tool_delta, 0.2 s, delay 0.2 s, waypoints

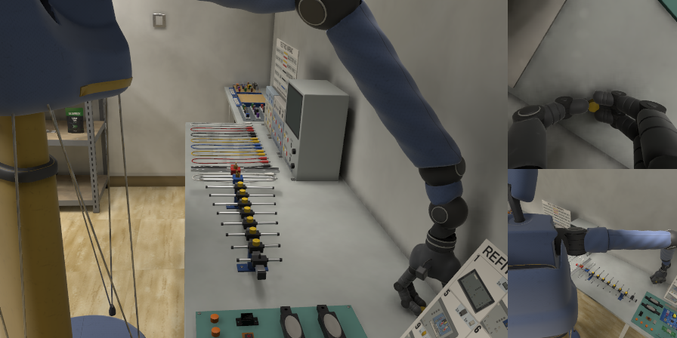R 431 674 863, -1 100 -1, -68 0 73, 7, tips 0 -17 159, 15 10 160, -15 14 160. Base. Camera 676, 2 37 93, 100 -6 0

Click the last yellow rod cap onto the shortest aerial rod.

R505505484500500500493t500503499i500498499m500496499 B500500500
